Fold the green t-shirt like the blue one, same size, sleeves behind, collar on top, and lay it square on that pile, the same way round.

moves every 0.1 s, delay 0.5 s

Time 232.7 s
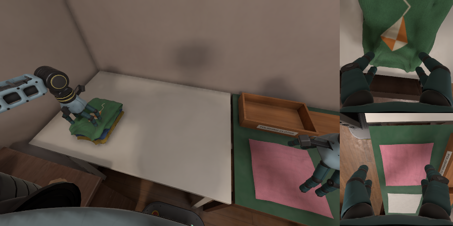C551 R599601284500600500527500596112t519434631i519566631m481566631r481434631e629551213 L409622341500600500599500488091t519554631i519446631m481446631r481554631e380553272 E514552

L504465512500504500500t500504500i500496500m500496500r500504500
L504468511t500502500
L503471512499503500500t500503500i500496500m500496500r500504500
L503474512500503500500
L503476512500503500500t500504500i500496500m500496500r500504500
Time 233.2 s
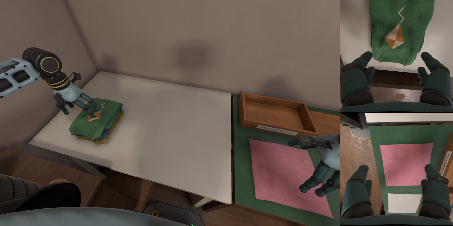C551 R599601284500600500527500596112t519434631i519566631m481566631r481434631e629551213 L410608345500600500599500485103t519560631i519441631m481441631r481559631e381552274 E514552

L504478511500503500500
L504479511500503500500
L503482510
L503484509500503500500
L502489506
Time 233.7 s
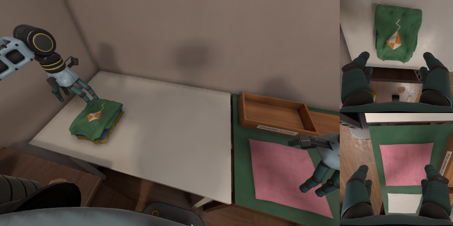C551 R599601284500600500527500596112t519434631i519566631m481566631r481434631e629551213 L412596350500600500598500480112t519565631i519436631m481435631r481564631e383551280 E514552

L501494503
hold
hold
hold
hold
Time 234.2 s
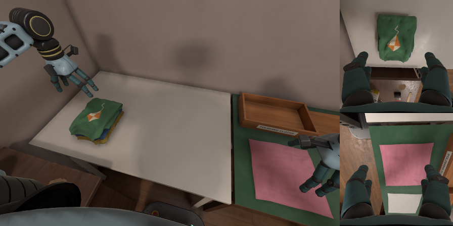C552 R599601284500600500527500596112t519434631i519566631m481566631r481434631e629551213 L413589354501600499597499477112t519567631i519434631m481434631r481566631e386549285 E514552

hold
hold
hold
hold
hold
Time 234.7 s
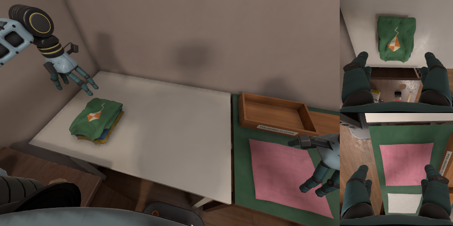C551 R599601284500600500527500596112t519434631i519566631m481566631r481434631e629551213 L413589355501600500597499476112t519567631i519434631m481434631r481566631e386549285 E514552

hold
hold
hold
hold
hold
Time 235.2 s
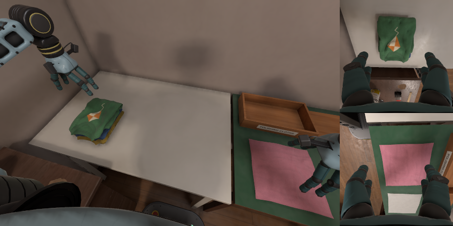C552 R599601284500600500527500596112t519434631i519566631m481566631r481434631e629551213 L413589355500600499597499476112t519567631i519434631m481434631r481566631e386549285 E514552

done
